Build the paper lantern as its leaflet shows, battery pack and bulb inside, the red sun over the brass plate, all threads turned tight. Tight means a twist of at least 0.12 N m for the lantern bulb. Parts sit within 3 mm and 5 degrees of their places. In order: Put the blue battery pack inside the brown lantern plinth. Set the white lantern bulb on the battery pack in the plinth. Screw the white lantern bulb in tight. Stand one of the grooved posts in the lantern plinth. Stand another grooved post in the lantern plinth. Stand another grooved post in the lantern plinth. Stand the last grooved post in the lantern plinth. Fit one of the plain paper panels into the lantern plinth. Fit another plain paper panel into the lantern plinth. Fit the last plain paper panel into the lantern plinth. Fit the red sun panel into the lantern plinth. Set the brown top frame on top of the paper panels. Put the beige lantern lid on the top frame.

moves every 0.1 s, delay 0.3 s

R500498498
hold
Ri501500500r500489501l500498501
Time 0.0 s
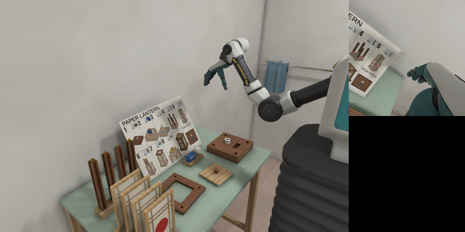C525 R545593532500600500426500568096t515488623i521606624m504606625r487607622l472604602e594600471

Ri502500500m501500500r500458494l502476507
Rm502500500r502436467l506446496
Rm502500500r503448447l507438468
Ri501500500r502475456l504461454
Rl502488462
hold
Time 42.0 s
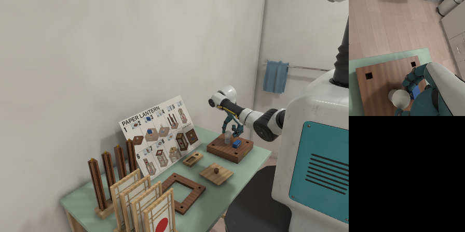C525 R563654518464593495593536510044t515517624i523576625m506576625r490540566l478539559e582603440

R495498502500433500500
R495497500500435501500
R494498499501437501500
R494498498501438501500
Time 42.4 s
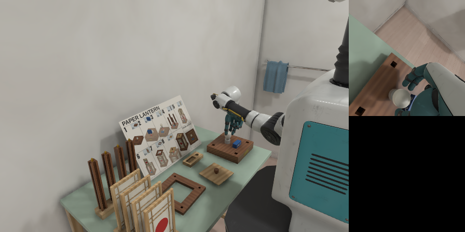C525 R563654520481593469552536578044t515517624i523576625m506576625r490540566l478539559e588606439

R494498497500439500500
R495497496500440500500
R496498495500440500500
R497498494500443501500
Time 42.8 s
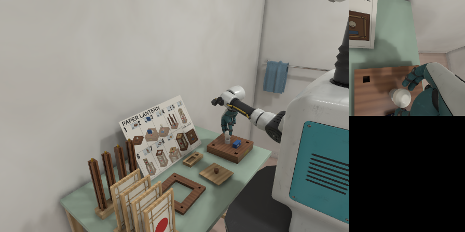C525 R562654520510593465475536590044t515517624i523576625m506576625r490540566l478539559e592605440

R498498494500448501500t500501500m500499500
R499497494501457500500t500505500i500496500m500495500
R499498495501468500500
R500498496500479500500i500496500m500495500
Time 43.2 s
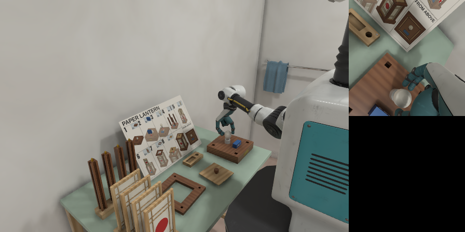C525 R561654519532593483419536546044t515517624i523576625m506576625r490540566l478539559e590601443

Rt500503500i500496500m500495500
Rt500498500i500496500m500495500
Ri500496500m500495500
Ri500496500m500499500
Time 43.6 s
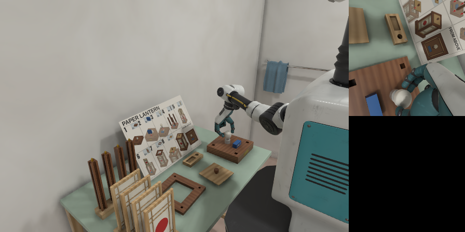C525 R561654519536593500407536504035t515521624i523572625m506571625r490540566l478539559e587598445

Ri500496500
Ri500496500
R501498498500501500500t501508499i500497499m500495498r500500499l501500500
R501498499500508500500t502522495i499491497m500489496r500500497l501500498
R501498500500516500500t503533490i498485495m499483493
R501498501500527500500t502524494i498489497m499487495r500500497l501500497
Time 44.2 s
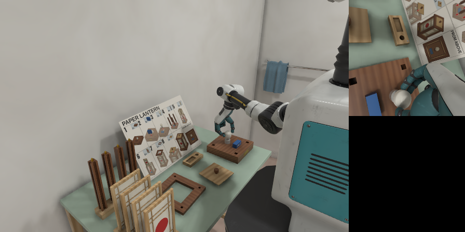C525 R560654519536593500407536502033t515519624i524567625m506567626r490540566l478539559e586598445

R502498501501536500500i498489497m499485495r500500497
R503499502501545499500l500500498
R504499502500552499500m500485494r500500497l500500498
R505499502500555500500t503526492i499486496m500483493l500500498
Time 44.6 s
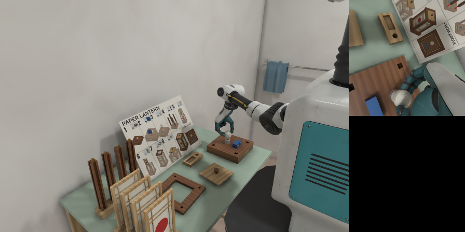C525 R560654519535593493409536520027t515524624i524565625m505566625r490540563l479539557e588599444

R506499501500556500500t503529490i498485495m500482492r499500497l500501498
R506499500500557500500t503532488i498483494m500481491l500501498
R506499499500555499500r500501497l500501498
R506499498500550499500r500501498l500501498
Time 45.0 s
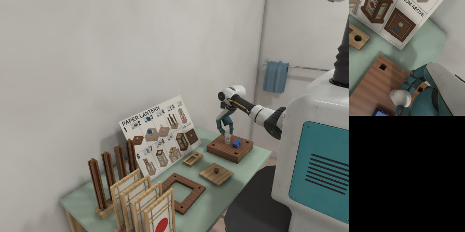C525 R561654520524593473439536571027t515524624i523565625m505566626r491540560l479540555e592603441

R505499497500542499500m499480490
R504499497500532500500
R503499497499525500500r500502499
R503499497499520500500
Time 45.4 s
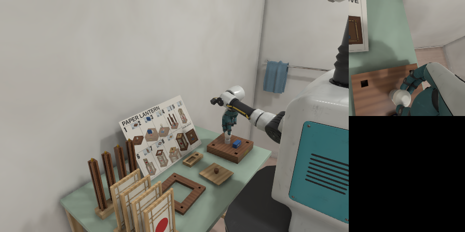C525 R562654520500593464502536593026t515525624i524565625m506566626r490541557l478541552e592606439

R502499497499518499500
R502499496500517499500
R502499496500517500500
R502499496500517500500
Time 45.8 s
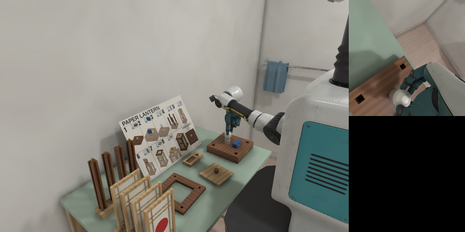C525 R562654520487593467536536586026t515524624i524565625m504566626r490542556l478541551e590606439

R502499496499517500500
R502499496499516500500
R502499496499517500500
R502499496500517500500
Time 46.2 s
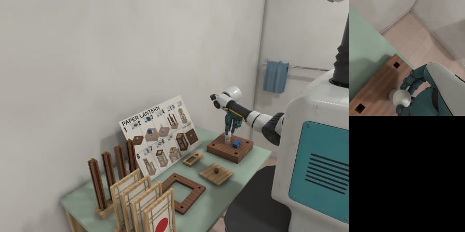C525 R563654520479594471555535575026t515525624i524565625m504566626r490543556l478541551e588606438

R502499496500517500500
R502499496499517500500
R501499496499517500500
R501499496499517500500
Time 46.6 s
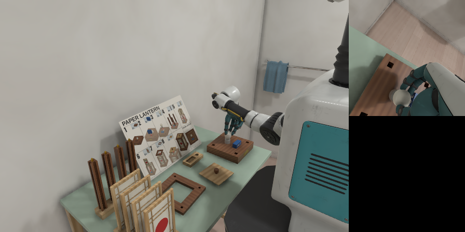C525 R563654520473593476571536561026t516524624i524565625m504566626r490543556l478541551e587606439

R501499496500517500500
R501499496499517500500t501532488m501481491
R501499495499517500500
R501499495499517500500
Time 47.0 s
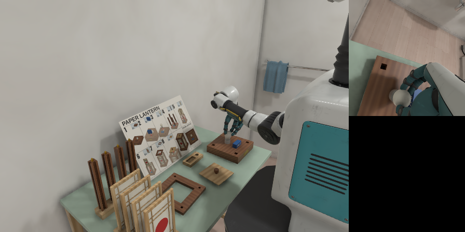C525 R563654519468593483583536543026t515524624i524565625m504565626r490543556l478541551e585605439

R501500495500517500500i497486495
R500500495500518500500
R500500494499518500500t506533488
R500500494499517501500
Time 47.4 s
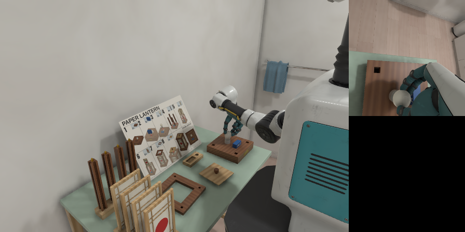C525 R563654519466593491591536523026t513524624i524563625m506566626r490543556l478541551e583604440

R500500494499517501500
R500500494499517501500
R499500494499518500500t509533488i498488496
R499500494499517500500
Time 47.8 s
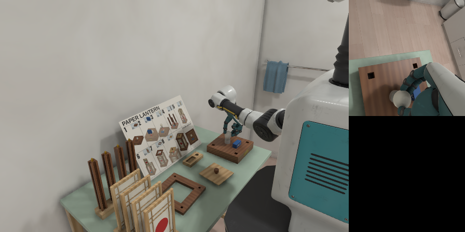C525 R563654519465593499593535501026t511524624i524563624m506566626r490543556l478541551e581603440

R499500494499517501500
R499500495499513501500t511534488m499480490
R499500495499509501500
R499500495499506500500
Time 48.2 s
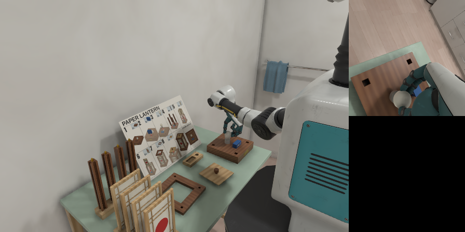C525 R563654519466594508591535480025t510524624i524562624m506566626r490543556l478541551e579601441

R499500496499506501500t513534487
R500498498500499500500
Rt515534487i497489496
hold
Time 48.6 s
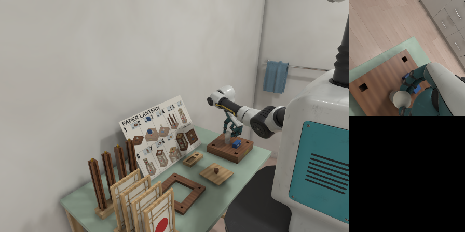C525 R563654518467593512588536468025t509524624i524562624m507566626r490543556l478541551e578600442

hold
Rt515534487i497488496m498479489
Rt512525493i498492497m498485493
Rt504507499i499497499m500495498
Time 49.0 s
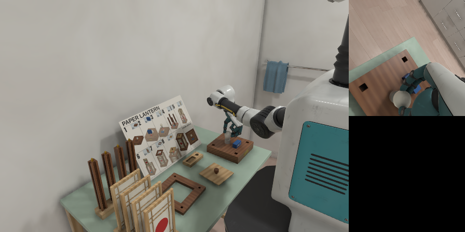C525 R563654518467594512588535469025t510524624i524562624m507566626r490543556l478541551e578600442

Rt500499500i500501500m500501500
Rt499497500i500503500m501505501
Rt500496499i500505500m501508500
Rt503491500i500515501m500513500r500498503l500499504
Rt505491500i500512501m499509499r500498506l500499503
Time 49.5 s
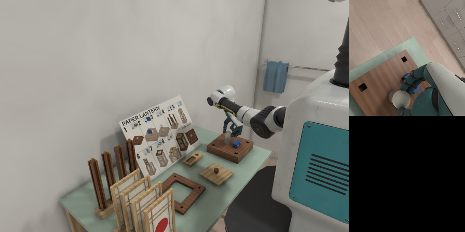C525 R564654518467594512588535469028t510522624i524563624m507565625r490543556l478541551e578600442

Rt504496501m499505500r500499504l501497504
Rt502501501r500500502l501499504
Rr500500502l501499504
Rt501502500
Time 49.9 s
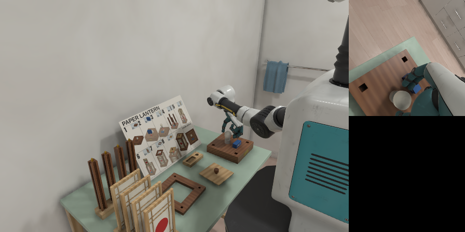C525 R563654518467593512588536468049t513513624i524577625m507578625r490541560l478540554e578600442

Rr500500502l500500502
Rr500500502
hold
R500497498r500500502
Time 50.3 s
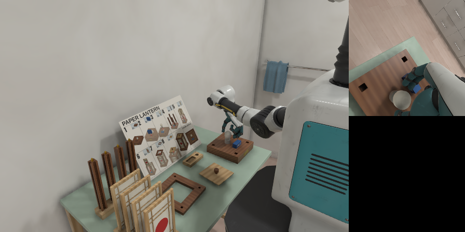C525 R563654518467593512588536468047t515515624i524577625m506578626r490541563l479539559e578600442

R500495498
R501491498
R501485498r500499501
R501478499t500505500i500496500m500495500
R501471503
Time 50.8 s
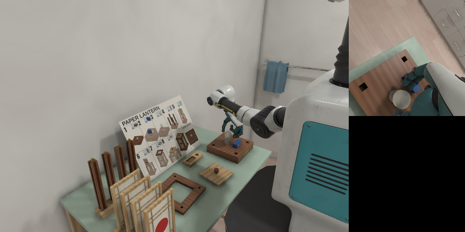C525 R563653518466593512588536469047t515516624i524577625m506578626r490541565l479539559e578600442

R502469507t500501500i500499500m500499500
R503479514t500509499i500495500m500496499r500500499l500500499
R504493518t500501500i500499500m500499500r499500500l500500501
R503499519t501509498i500495499m500494498r500501499l500500499
